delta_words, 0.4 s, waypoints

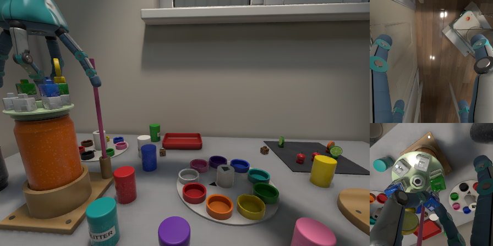R -230 12 290, 0 100 0, -13 0 99, 12, tips 0 -12 122, 76 0 122, 0 13 122, -76 0 122. L -406 -107 -40, 0 100 0, 74 0 67, 126, tips 0 73 123, 73 0 123, 0 -73 123, -73 0 123. Base. Head -42 16. Camera 233, 0 28 96, 100 0 0

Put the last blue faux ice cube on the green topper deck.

R down 11 tipaway 0 close 12t500519488i500500501m500473481r500500500 L right 0 B500500500
